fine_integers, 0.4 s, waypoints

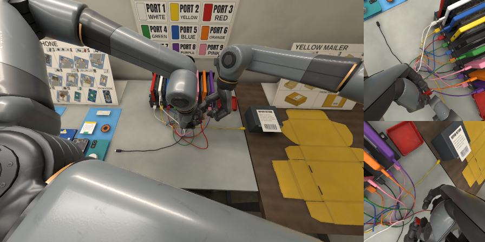R 436 30 139, -46 58 -67, 6 -73 -68, 9, tips 17 28 107, 25 64 109, 6 44 76, -13 40 66. L 417 47 133, 43 -63 -65, 25 -61 75, 0, tips 16 -38 123, 24 -56 125, 6 -53 124, -14 -43 57. Base. Head 18 58. Camera 116 22 577, 51 17 -84, 31 -95 0
43638,2986,13946,-23549,-2944,5423,897,1674,2820,10737,2546,6357,10903,560,4378,7557,-1309,3999,6640,41687,4719,13319,22428,5342,3857,0,1616,-3824,12266,2427,-5572,12464,560,-5285,12369,-1356,-4302,5698,0,0,0,3179,10054

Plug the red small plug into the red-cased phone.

45344,-636,14927,-24470,-848,5047,805,1679,2925,10740,2590,6361,10900,560,4373,7499,-1331,4011,6570,41811,10272,12835,25029,5652,3538,0,1919,-5949,11376,2325,-4359,11976,560,-4357,11889,-1356,-4302,5598,1,0,0,3189,10052
